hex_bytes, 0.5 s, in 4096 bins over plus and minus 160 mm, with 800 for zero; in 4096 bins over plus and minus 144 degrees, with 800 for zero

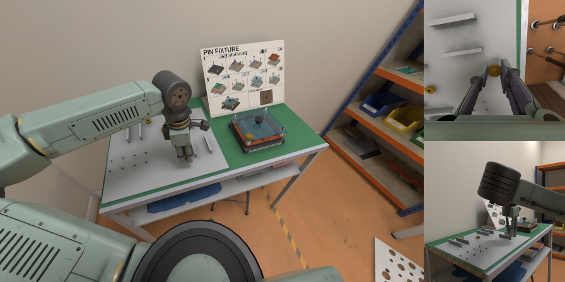R -90 434 325, 0 100 1, 17 1 -99, 25. Base. Camera 503, 0 74 67, 100 0 0

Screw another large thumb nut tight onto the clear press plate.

CF276B5377FE7FC5A2FF6800800800
